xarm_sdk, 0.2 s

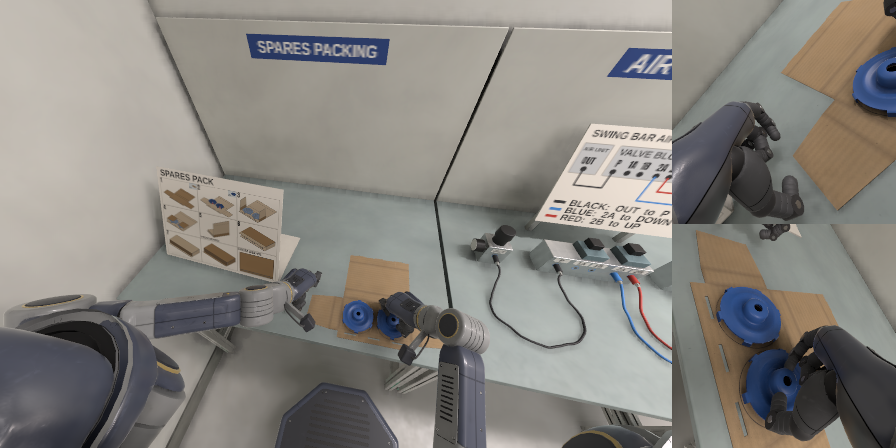R 349 -108 10, 0 0 -100, 74 67 0, 17, tips 17 24 107, 18 67 108, 6 45 63, -10 43 56, -22 42 51. L 381 138 20, 10 -4 -99, -93 36 -11, 29, tips 16 -17 107, 16 -77 108, 6 -44 75, -10 -40 66, -22 -39 60. Base. Camera 109 14 657, 66 11 -74, 16 -99 0
right.set_servo_cartesian([349.3, -107.8, 9.5, 179.9, 0.1, 132.0])
right.set_gripper_position(151)
right.move_thumb(17.3, 24.2, 106.8)
right.move_index(17.6, 67.3, 108.1)
right.move_middle(6.3, 45.4, 62.5)
right.move_ring(-10.3, 42.7, 55.8)
right.move_little(-21.5, 41.9, 51.0)
left.set_servo_cartesian([381.2, 138.0, 19.8, -173.8, -0.1, -111.2])
left.set_gripper_position(256)
left.move_thumb(15.9, -16.7, 106.7)
left.move_index(16.4, -77.3, 107.6)
left.move_middle(6.1, -43.8, 74.6)
left.move_ring(-9.7, -40.0, 66.3)
left.move_little(-21.6, -39.1, 59.8)
base.move(0.0, 0.0, 0.0)

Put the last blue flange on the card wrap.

right.set_servo_cartesian([349.3, -107.3, 10.1, 180.0, 0.0, 132.0])
right.set_gripper_position(19)
right.move_thumb(17.0, 27.8, 104.7)
right.move_index(18.7, 60.2, 105.6)
right.move_middle(6.3, 45.4, 62.4)
right.move_ring(-10.5, 43.1, 55.6)
right.move_little(-21.0, 41.8, 50.9)
left.set_servo_cartesian([381.5, 138.1, 19.9, -173.9, -0.1, -111.1])
left.move_thumb(15.9, -16.9, 107.1)
left.move_index(16.3, -77.1, 106.9)
left.move_middle(6.1, -43.8, 74.7)
left.move_little(-20.6, -39.1, 59.3)
base.move(-0.1, 0.0, 0.0)
